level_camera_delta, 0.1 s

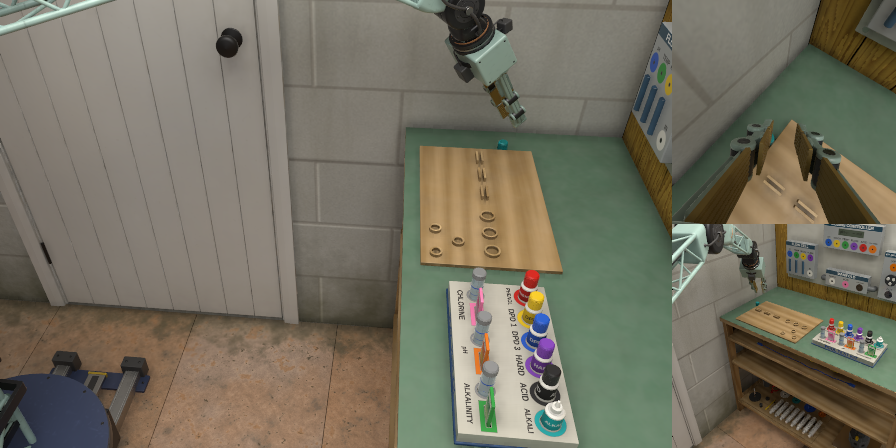R 397 697 1237, 51 83 22, 41 0 -91, 35. Camera 821, 0 64 77, 100 0 0

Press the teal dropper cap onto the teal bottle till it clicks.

R504530526502499498500
